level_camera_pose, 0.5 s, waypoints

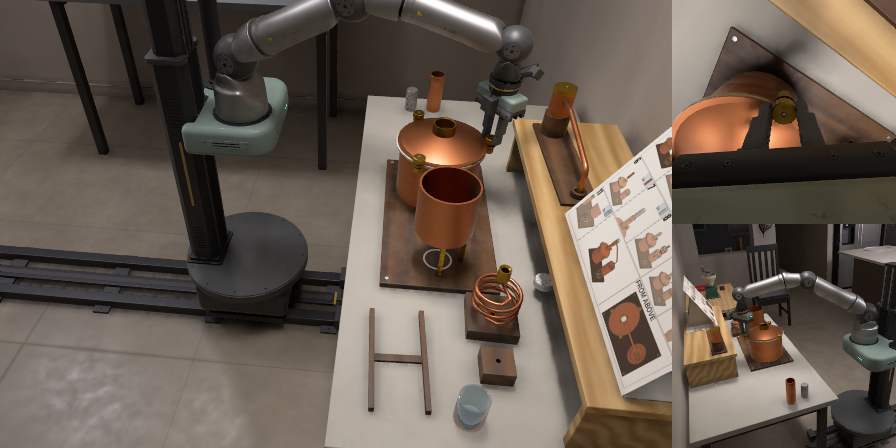R 372 711 1109, -1 100 0, 52 1 -85, 27. Base. Camera 1596, 1 67 75, 100 -1 0
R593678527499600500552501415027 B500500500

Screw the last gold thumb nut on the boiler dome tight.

R593678527499600500453500412021
